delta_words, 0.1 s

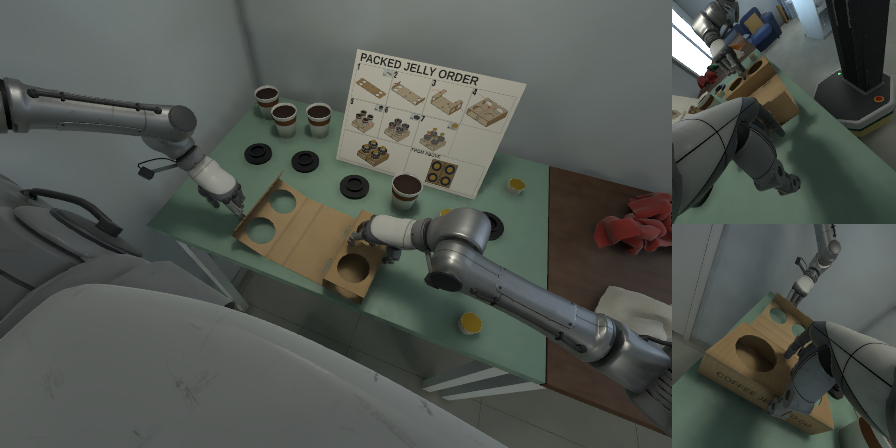R 77 611 317, -21 97 11, -87 -24 44, 49, tips 11 6 134, 16 95 135, 7 47 80, -11 44 71. L -277 624 440, -3 100 2, -89 -3 45, 46, tips 11 -7 134, 16 -90 136, 7 -47 80, -11 -44 71. Base. Head 28 57. Camera 667, 0 84 54, 100 0 0

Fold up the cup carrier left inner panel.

R down 7 tipnear 1 tipright 1 close 1t500501500i500501501m500500500r500500500 L right 17 up 31 near 8 tipaway 1 tipleft 2 open 4t500500500i500491499m500500500r500500501 B500500500
